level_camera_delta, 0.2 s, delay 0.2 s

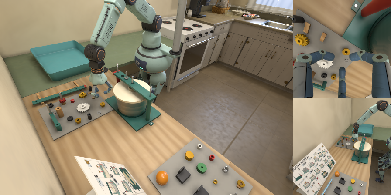R -233 568 682, -2 100 -2, 70 1 -71, 41, tips 0 -29 133, 24 14 133, -24 14 133. Base. Camera 661, 5 64 76, 100 -7 0

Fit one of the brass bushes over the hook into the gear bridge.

R509515483501547497499t500501500i499500500m500500500 B500500500
